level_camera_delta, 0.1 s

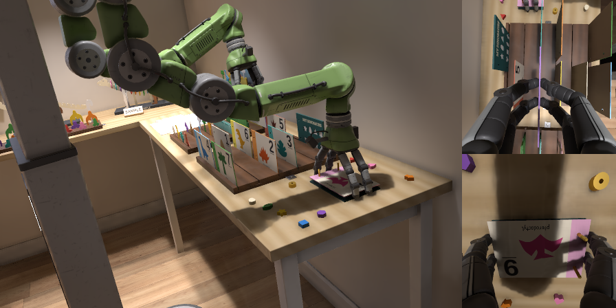R 208 460 961, -4 100 -3, -39 1 92, 126, tips 18 -80 143, 18 80 143, -18 80 143, -18 -80 143. L 22 281 1301, 15 94 -31, -92 2 -39, 0, tips 18 7 146, 18 -6 146, -18 -6 147, -18 7 146. Base. Camera 454, -5 34 94, 99 16 0

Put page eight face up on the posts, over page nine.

R500500500t500513505i500484506m500483506r500517506 L500497498499499501500t500487493i500518490m500520490r500482490 B500500500
